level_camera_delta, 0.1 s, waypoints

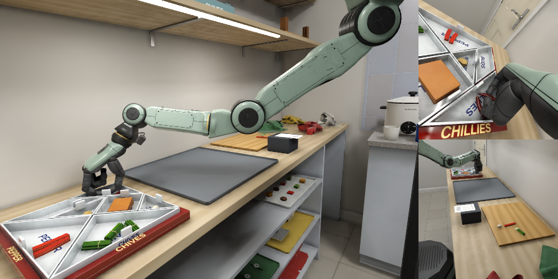R -332 314 706, 0 100 0, -90 0 -44, 0, tips 23 41 129, 25 66 131, 8 53 81, -13 50 72. Base. Camera 333, -1 21 98, 100 4 0

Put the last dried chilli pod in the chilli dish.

R500498500500501501501t500499500i500501500m500500499r500500499 B500500500
